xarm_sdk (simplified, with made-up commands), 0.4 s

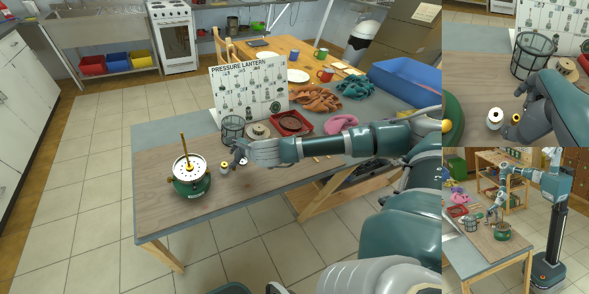R 507 -212 89, 18 38 -91, 91 -42 0, 35, tips 15 13 124, 15 81 126, 6 43 74, -10 41 66, -21 40 60. Base. Head -20 48. Camera 126 -33 622, 63 -23 -74, -34 -94 0
arm.set_servo_cartesian([506.8, -212.4, 89.4, 179.8, -24.8, 65.1])
arm.set_gripper_position(307)
arm.move_thumb(14.7, 12.7, 124.4)
arm.move_index(15.0, 81.3, 125.8)
arm.move_middle(6.0, 43.5, 74.1)
arm.move_ring(-10.0, 40.6, 65.9)
arm.move_little(-21.2, 39.6, 59.5)
base.move(0.0, 0.0, 0.0)
head.move(-19.9, 47.9)

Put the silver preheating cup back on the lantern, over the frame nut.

arm.set_servo_cartesian([527.4, -272.5, 52.5, 179.5, -24.7, 74.6])
arm.set_gripper_position(308)
arm.move_thumb(14.8, 12.4, 124.4)
arm.move_index(15.0, 81.5, 125.8)
arm.move_middle(5.7, 43.6, 73.9)
arm.move_ring(-10.0, 40.5, 65.4)
arm.move_little(-21.8, 39.7, 59.1)
base.move(0.1, 0.0, 0.0)
